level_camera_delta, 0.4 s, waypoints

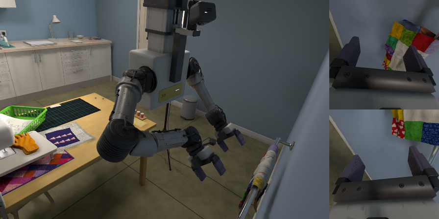R 245 581 605, 60 65 -46, 51 -76 -40, 94. L 404 590 819, 60 65 -47, 51 -76 -40, 94. Base. Camera 946, 4 46 89, 100 -9 0

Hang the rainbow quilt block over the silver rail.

R469499512504501506500 L486493523504500505500 B500500500
